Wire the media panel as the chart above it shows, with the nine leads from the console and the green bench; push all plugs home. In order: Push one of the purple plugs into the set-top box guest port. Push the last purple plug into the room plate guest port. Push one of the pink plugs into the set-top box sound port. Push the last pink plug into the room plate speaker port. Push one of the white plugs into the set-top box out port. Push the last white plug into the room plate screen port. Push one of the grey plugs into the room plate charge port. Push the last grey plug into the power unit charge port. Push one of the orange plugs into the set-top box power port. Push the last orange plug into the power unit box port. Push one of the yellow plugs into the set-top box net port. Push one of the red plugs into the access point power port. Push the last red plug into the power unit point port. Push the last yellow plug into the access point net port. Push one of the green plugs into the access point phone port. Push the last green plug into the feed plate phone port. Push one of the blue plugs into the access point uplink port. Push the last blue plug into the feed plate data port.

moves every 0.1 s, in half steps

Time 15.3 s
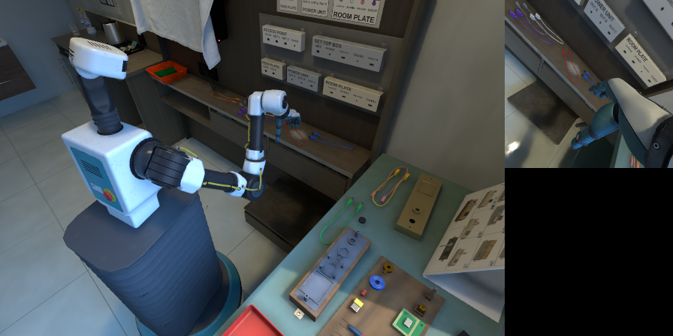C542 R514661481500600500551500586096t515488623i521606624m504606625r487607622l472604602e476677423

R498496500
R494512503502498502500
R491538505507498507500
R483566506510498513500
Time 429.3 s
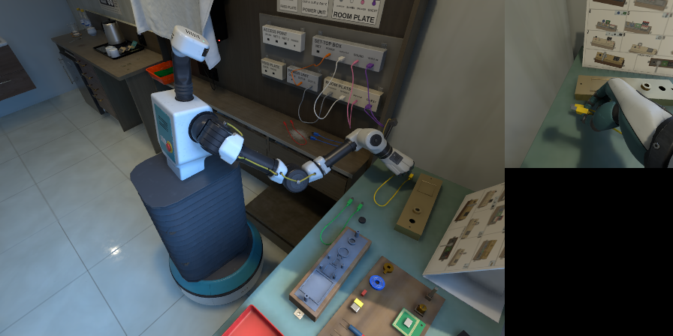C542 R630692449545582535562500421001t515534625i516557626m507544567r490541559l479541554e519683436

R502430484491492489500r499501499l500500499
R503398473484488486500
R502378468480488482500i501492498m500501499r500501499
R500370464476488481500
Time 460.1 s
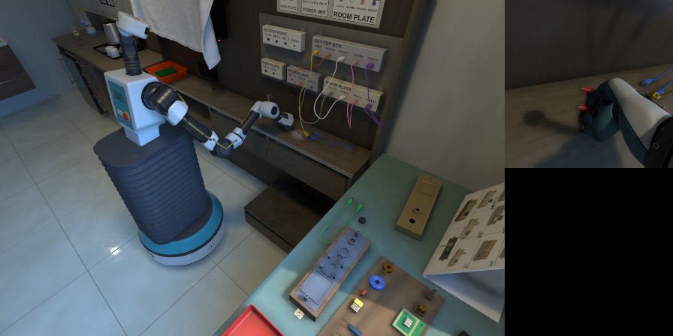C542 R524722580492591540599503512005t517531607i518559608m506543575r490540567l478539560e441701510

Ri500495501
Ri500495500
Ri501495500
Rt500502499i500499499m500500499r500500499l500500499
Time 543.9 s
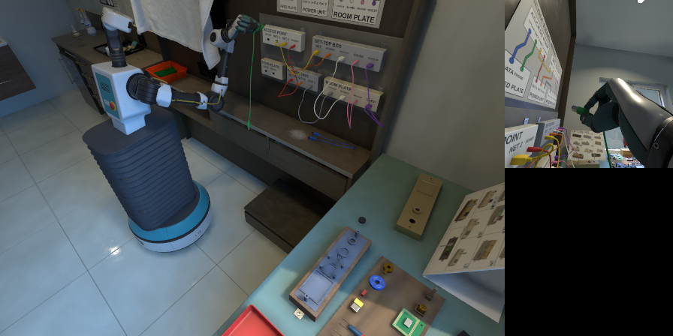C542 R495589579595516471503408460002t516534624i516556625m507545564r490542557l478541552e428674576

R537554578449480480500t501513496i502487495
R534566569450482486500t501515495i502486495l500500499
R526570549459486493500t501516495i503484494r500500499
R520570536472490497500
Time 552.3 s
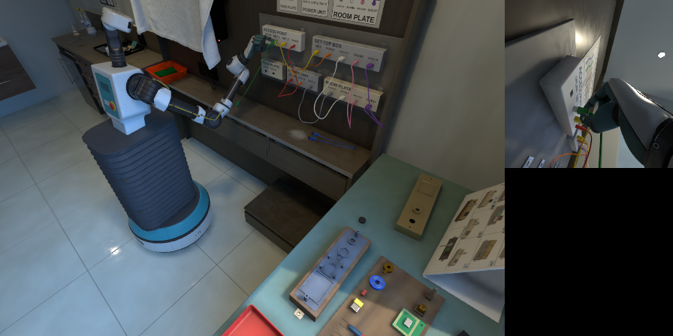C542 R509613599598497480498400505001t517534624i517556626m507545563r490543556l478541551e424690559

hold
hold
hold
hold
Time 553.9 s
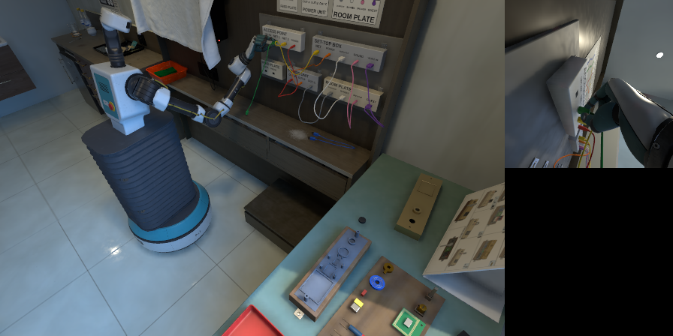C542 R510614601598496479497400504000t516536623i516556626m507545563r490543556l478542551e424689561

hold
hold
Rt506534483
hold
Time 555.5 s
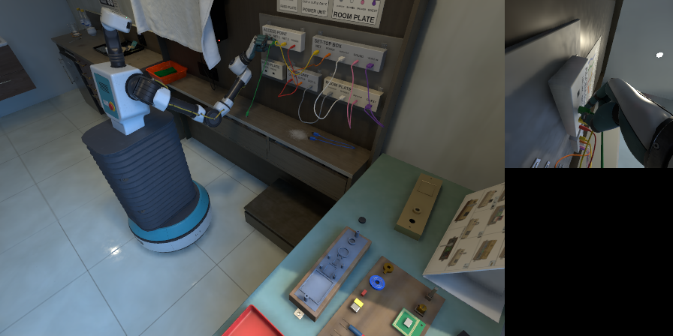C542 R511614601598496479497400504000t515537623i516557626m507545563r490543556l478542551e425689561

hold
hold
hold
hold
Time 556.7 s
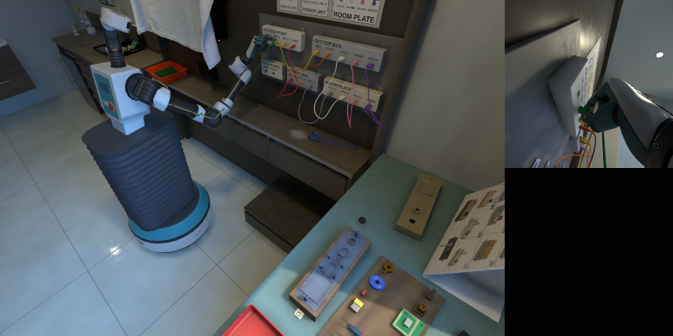C542 R511614601598496479497400504000t516537623i516557626m507545563r490543556l478542551e425689561

hold
hold
hold
hold
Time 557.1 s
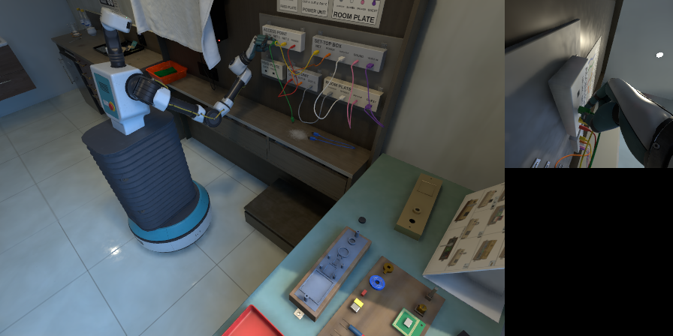C542 R511614601598496479497400504000t516537623i516557626m507545563r490543556l478542551e425689561

hold
hold
hold
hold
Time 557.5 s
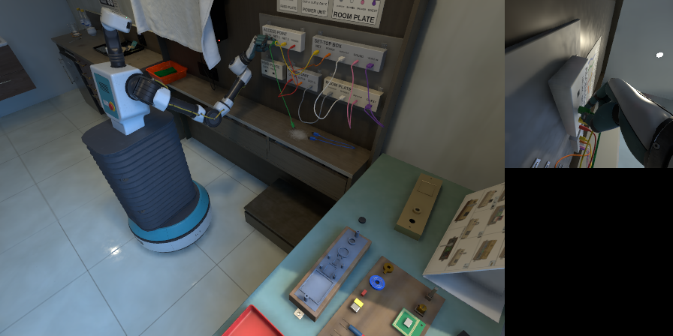C542 R511614601598496479497400504000t516537623i516557626m507545563r490543556l478542551e425689561

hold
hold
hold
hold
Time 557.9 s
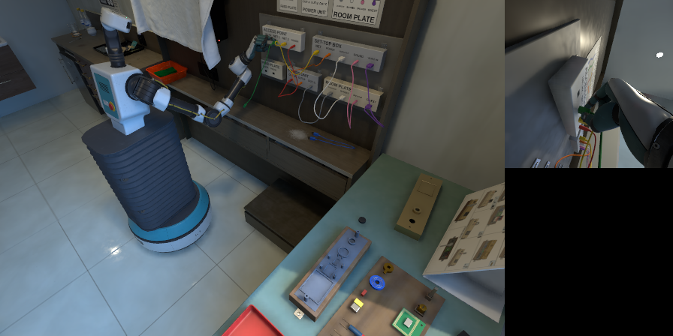C542 R511614601598496479497400504000t516537623i516557626m507545563r490543556l478542551e425689561

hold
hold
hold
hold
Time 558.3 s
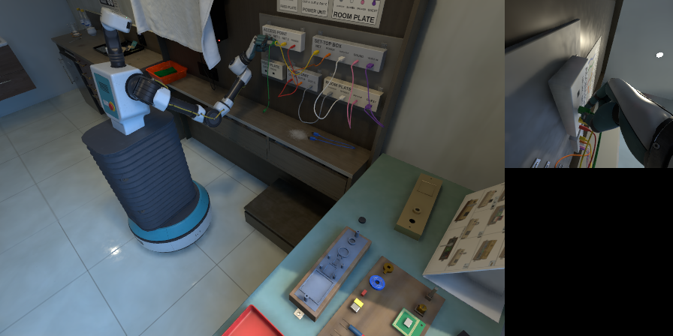C542 R511614601598496479497400504000t516537623i516557626m507545563r490543556l478542551e425689561

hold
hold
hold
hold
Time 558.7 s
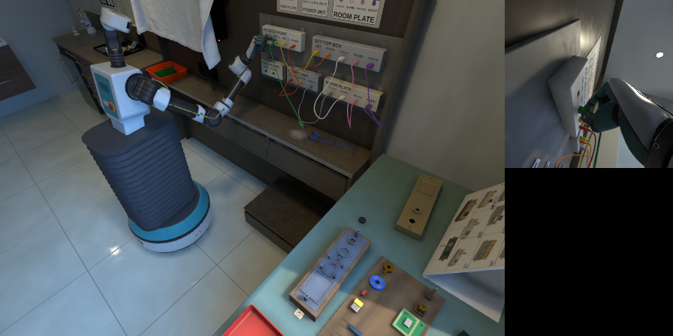C542 R511614601598496479497400504000t516537623i516557626m507545563r490543556l478542551e425689561

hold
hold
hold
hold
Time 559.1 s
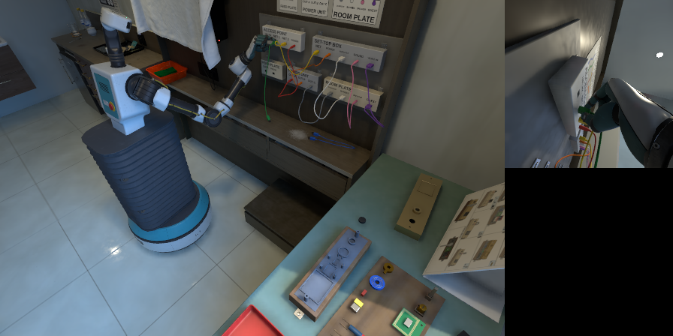C542 R511614601598496479497400504000t516537623i516557626m507545563r490543556l478542551e425689561

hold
Rt507532484i509461476
hold
hold
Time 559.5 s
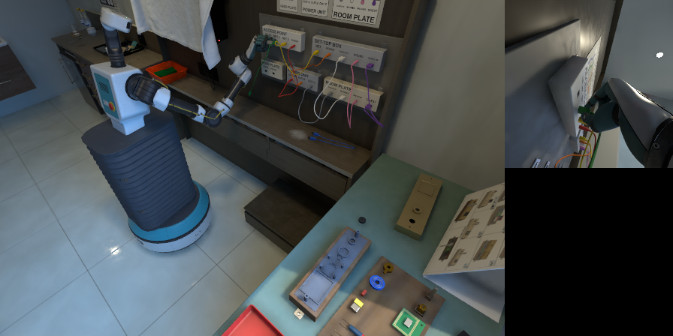C542 R511614601598496479497400504000t516537623i516557626m507545563r490543556l478542551e425689561

hold
hold
hold
hold
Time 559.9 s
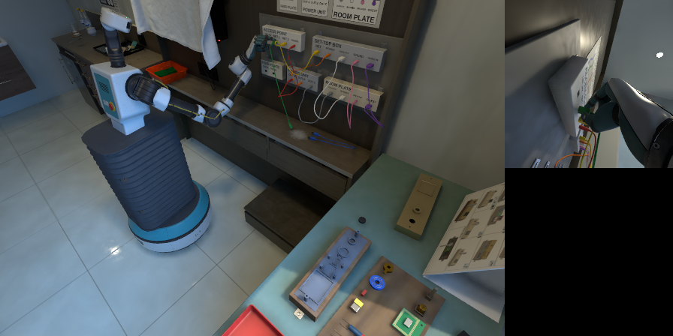C542 R511614601598496479497400504000t516537623i516557626m507545563r490543556l478542551e425689561

hold
hold
hold
hold
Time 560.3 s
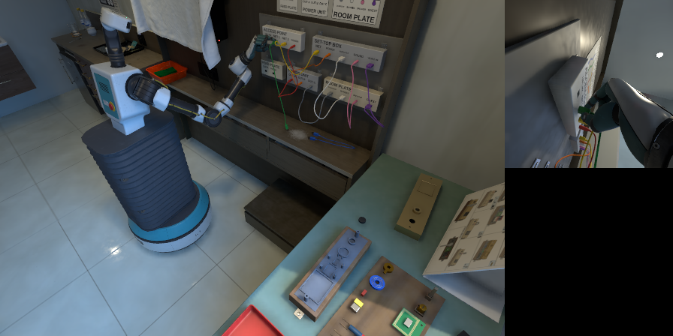C542 R511614601598496479497400504000t516537623i516557626m507545563r490543556l478542551e425689561

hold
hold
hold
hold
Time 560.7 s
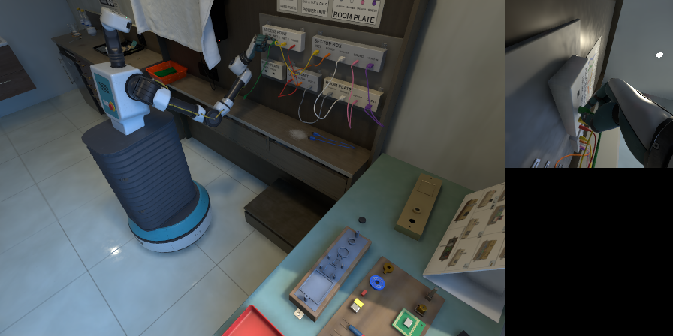C542 R511614601598496479497400504000t516537623i516557626m507545563r490543556l478542551e425689561

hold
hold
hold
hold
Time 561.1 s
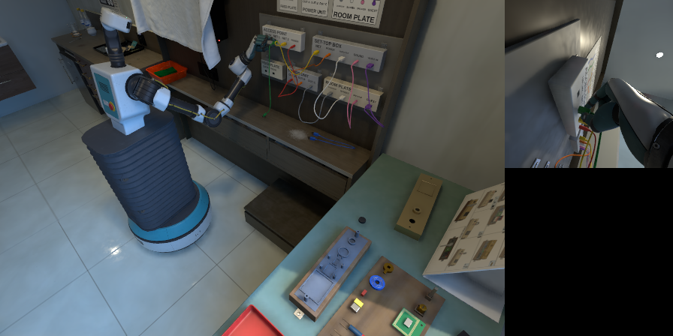C542 R511614601598496479497400504000t516537623i516557626m507545563r490543556l478542551e425689561

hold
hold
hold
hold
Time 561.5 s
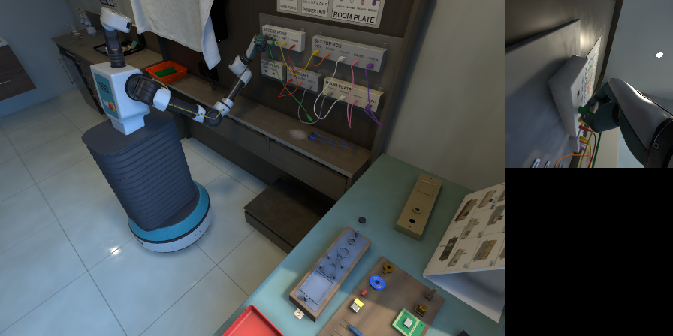C542 R511614601598496479497400504000t516537623i516557626m507545563r490543556l478542551e425689561

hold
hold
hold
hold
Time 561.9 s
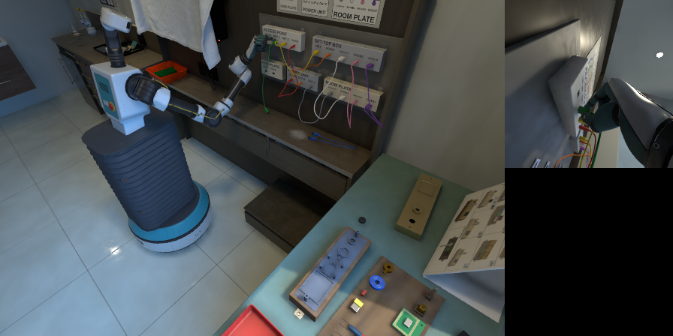C542 R511614601598496479497400504000t516537623i516557626m507545563r490543556l478542551e425689561

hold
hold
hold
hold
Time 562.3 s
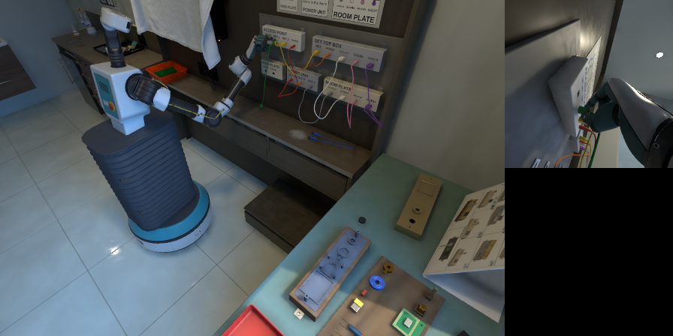C542 R511614601598496479497400504000t516537623i516557626m507545563r490543556l478542551e425689561

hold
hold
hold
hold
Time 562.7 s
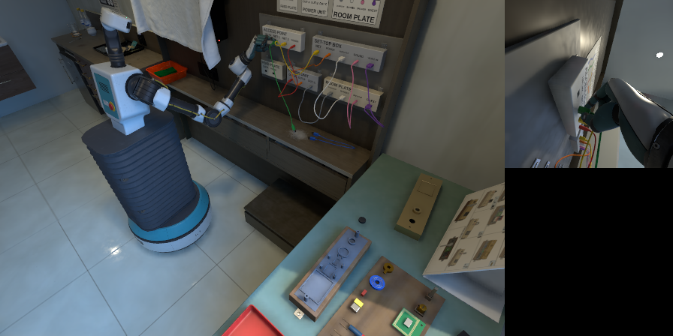C542 R511614601598496479497400504000t516537623i516557626m507545563r490543556l478542551e425689561

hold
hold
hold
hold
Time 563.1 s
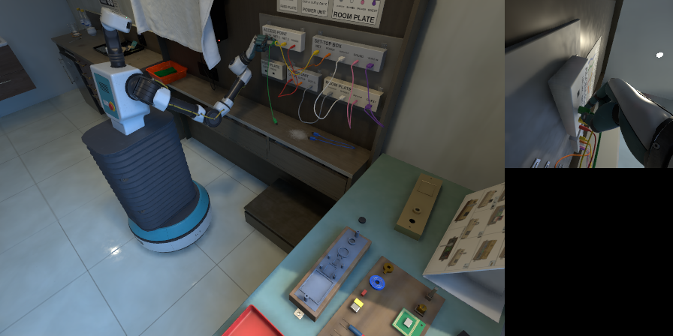C542 R511614601598496479497400504000t516537623i516557626m507545563r490543556l478542551e425689561

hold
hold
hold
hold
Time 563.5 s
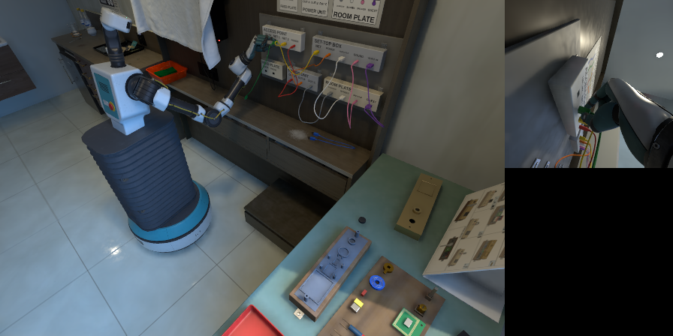C542 R511614601598496479497400504000t516537623i516557626m507545563r490543556l478542551e425689561

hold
Rt508532485i510461475
hold
hold
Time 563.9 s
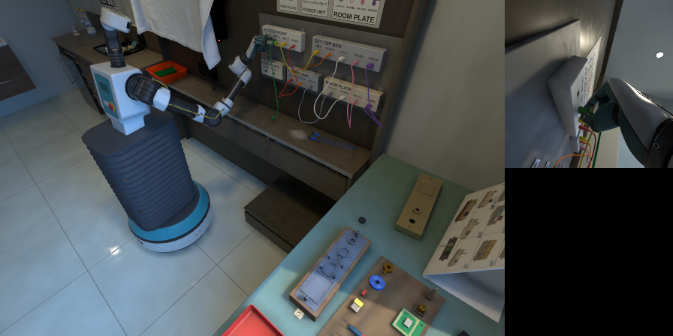C542 R511614601598496479497400504000t516536624i516556626m507545563r490543556l478542551e425689561

hold
hold
hold
hold
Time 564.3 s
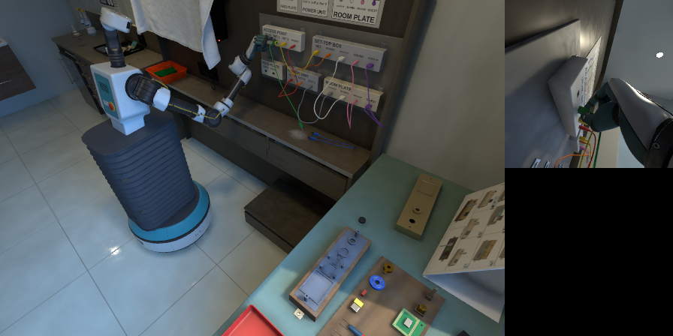C542 R511614601598496479497400504000t516536624i516556626m507545563r490543556l478542551e425689561

hold
hold
hold
hold
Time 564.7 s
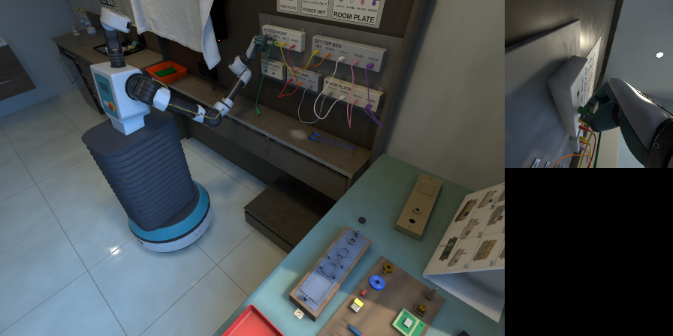C542 R511614601598496479497400504000t516536624i516556626m507545563r490543556l478542551e425689561

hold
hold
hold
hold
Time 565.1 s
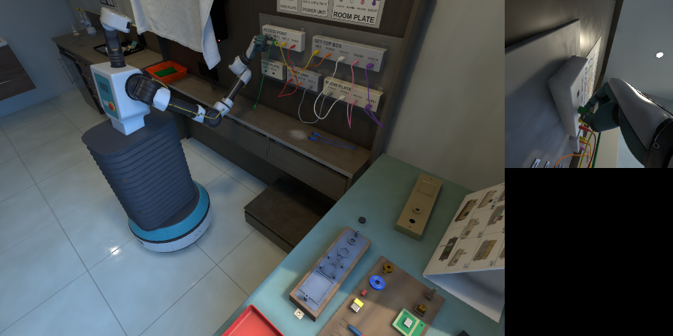C542 R511614601598496479497400504000t516536624i516556626m507545563r490543556l478542551e425689561

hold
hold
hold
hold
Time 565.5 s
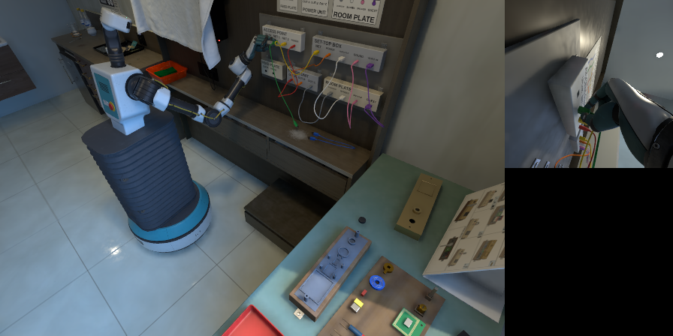C542 R511614601598496479497400504000t516536624i516556626m507545563r490543556l478542551e425689561

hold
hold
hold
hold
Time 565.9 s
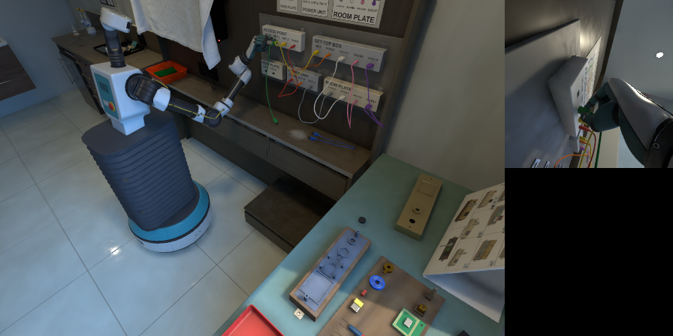C542 R511614601598496479497400504000t516536624i516556626m507545563r490543556l478542551e425689561

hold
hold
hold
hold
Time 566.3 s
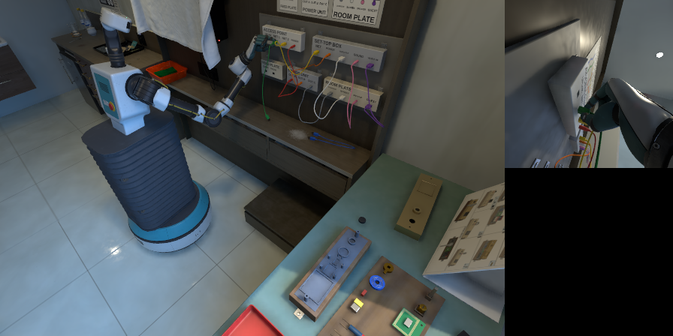C542 R511614601598496479497400504000t516536624i516556626m507545563r490543556l478542551e425689561

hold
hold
R503502506t506528487i508465480
R498498502500500500500t503512496i503484494
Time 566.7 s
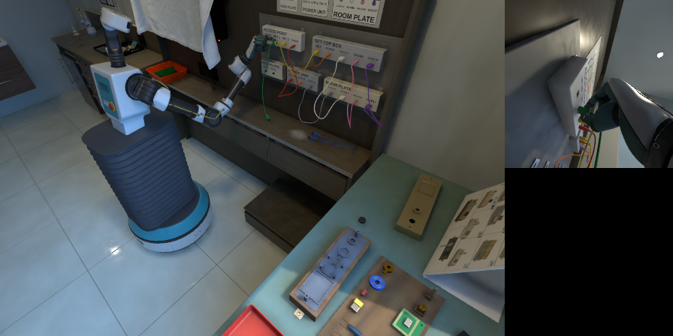C542 R511614601598496479497400504000t516536624i516556626m507545563r490543556l478542551e425689561

R498498502t500499500i500501500
R494498503t500498500i500503500
R482498504t500496500i499504500
R466496504t500489500i499511499m500499504r500499502l501498502
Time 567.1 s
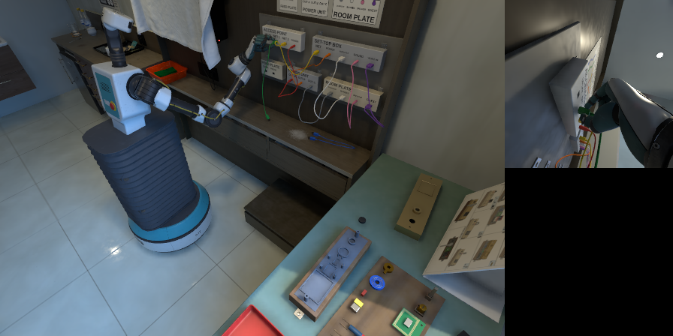C542 R510614602598496479497400504004t516534624i516561626m507545563r490543556l478542551e424689561

R440496505502498500500t499491500i499511498r500498506l500499503
R422496501504492502500i499508499m500499508r500499505l501498505
R412502490507484509500i500501500m500500505l500499503
R415514476512478519500m500500506r500500502l500500502
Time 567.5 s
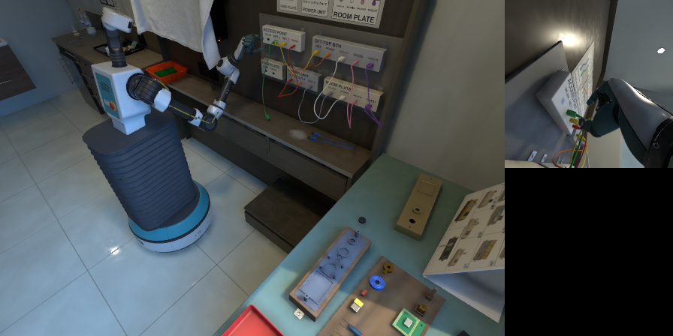C542 R494615601599501487501400500017t515525624i515570625m507544571r490541562l478540556e416696562

R436536469512472533500m500499503r500500502l500500502
R463558474507468543500m499500502r500500502
R485574492497464547500m499500501r500500502
R495584513487464546500m500501501l501500501
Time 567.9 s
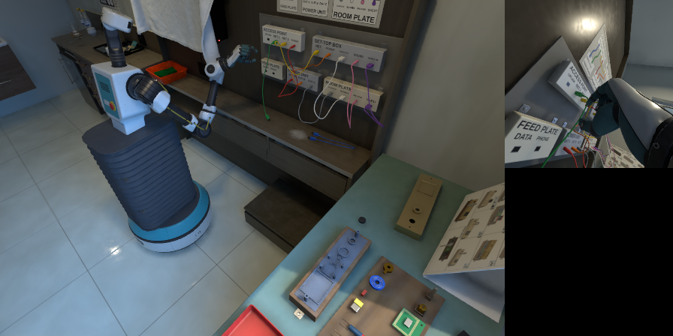C542 R487627598596526508527404499017t515524624i515569625m506543573r490541564l478540558e407704559

R497588530479462543500r500499501l501500501
R493586541474458537500r500499501
R485584546469456532500r500499501l500499501
R479582547467454528500
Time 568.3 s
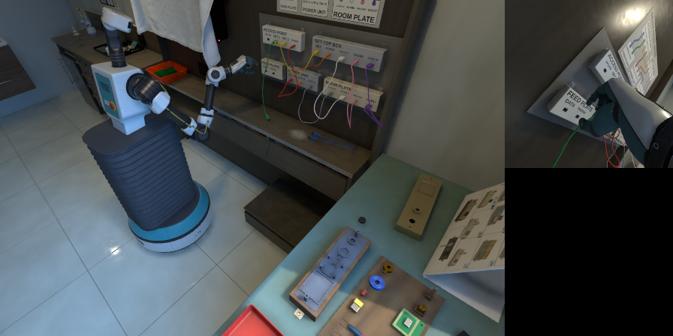C542 R485649607578556527548418531017t515524624i515569625m507544574r490540566l479539559e406706552

R475578547465452524500
R471576546464452518500
R465574542463450514500
R462570537465448510500
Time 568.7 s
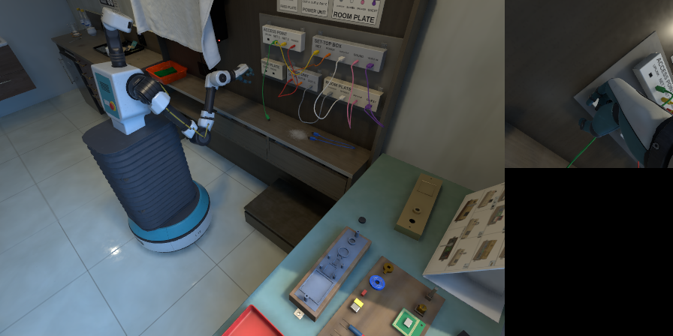C542 R479666617559573534540436566017t515524624i515569625m507544574r490540566l478539559e409706544

R459568529467446508500
R460568521468446506500
R461566510470446501500
R466564502473444497500
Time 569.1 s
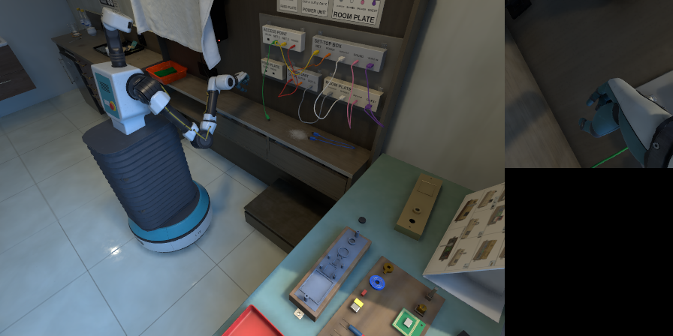C542 R470681620545582536511455589017t515524624i515569625m507544574r490540566l478539559e413703532

R476558487477444495500
R491552473479446492500
R508542463485452488500
R520530460490462487500
